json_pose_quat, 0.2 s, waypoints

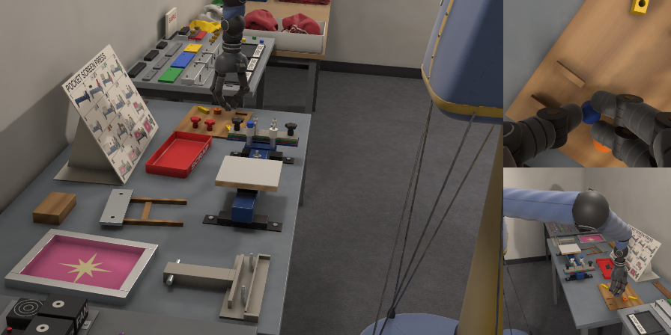R 738 -372 59, 0 1 -100, 87 50 1, 6, tips 0 -15 177, 15 13 178, -15 14 178. Base. Camera 475 1714 801, 8 -90 -42, -99 -11 5
{"arm": {"position": [0.738, -0.372, 0.059], "rotation": [0.001, 0.501, 0.866, 0.004], "gripper": 0.006, "thumb": [0.000, -0.015, 0.177], "index": [0.015, 0.013, 0.178], "middle": [-0.015, 0.014, 0.178]}, "base": [0.000, 0.000, 0.000]}

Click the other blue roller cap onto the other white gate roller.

{"arm": {"position": [0.728, -0.352, 0.103], "rotation": [0.000, 0.497, 0.868, 0.004], "gripper": 0.000, "thumb": [0.000, -0.010, 0.175], "index": [0.015, 0.010, 0.177], "middle": [-0.015, 0.010, 0.176]}}
